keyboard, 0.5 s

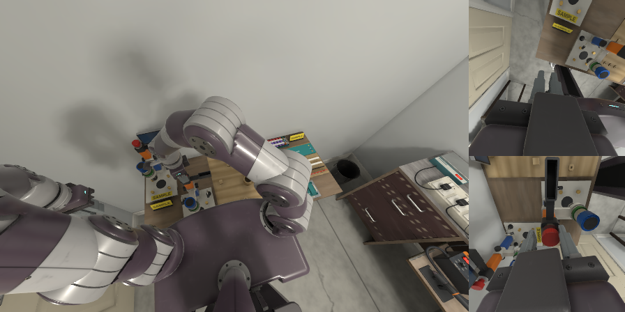R -219 617 279, 0 100 2, 44 1 -90, 46. L -435 510 110, 0 100 1, 91 0 41, 13. Base. Camera 926, 0 86 52, 100 0 0

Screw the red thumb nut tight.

R> d18 r25 w34 e2 x1
